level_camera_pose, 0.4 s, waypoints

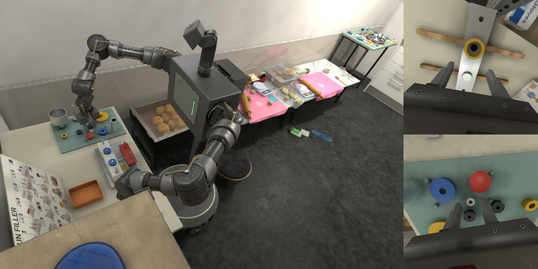R -458 1078 1004, 0 100 0, -73 0 -68, 40. L -124 1050 474, 0 100 0, -69 0 -73, 72. Base. Camera 1118, 12 71 70, 99 -17 0
R386770501500600500427500432040 L469762369500600500431500427072 B500500500

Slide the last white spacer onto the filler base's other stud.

R386774501500600500427500432040
